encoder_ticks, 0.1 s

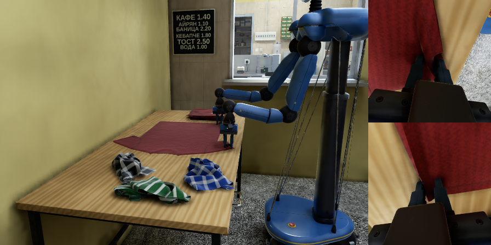R joints 1 24 73 0 -97 -91, 583 -221 814, 0 0 -100, 100 0 0, 20. L joints 9 7 97 0 -104 -99, 473 277 815, 0 0 -100, -100 0 0, 25. Torso joints 687. Base. Camera 333 1889 1359, 23 -94 -25, -97 -23 -2
2056,2325,2874,2048,947,1017,20,2149,2127,3154,2049,862,924,25,687,0,0,2048

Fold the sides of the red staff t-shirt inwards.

2055,2327,2864,2048,949,1018,17,2149,2127,3151,2049,866,924,22,687,0,0,2048
